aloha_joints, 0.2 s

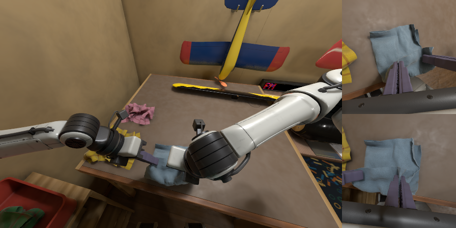R joints 93 23 -101 137 -110 83 130, 303 -43 873, 25 9 -96, -22 -96 -15, 4. L joints 69 57 -81 136 77 -60 66, 327 64 878, 9 -53 -85, -22 -84 50, 3. Torso joints 331. Base. Head 0 45. Camera 151 0 1303, 71 0 -71, 0 -100 0
[1.200, 0.991, -1.414, 2.378, 1.347, -1.044, 1.156, 0.02, 1.626, 0.404, -1.755, 2.396, -1.924, 1.449, 2.269, 0.03, 0.331, 0.000, 0.000, 0.000, 0.002, 0.786]

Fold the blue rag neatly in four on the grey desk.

[1.198, 0.994, -1.415, 2.382, 1.352, -1.047, 1.154, 0.00, 1.623, 0.396, -1.750, 2.389, -1.907, 1.451, 2.271, 0.04, 0.331, 0.000, 0.000, 0.000, 0.005, 0.785]
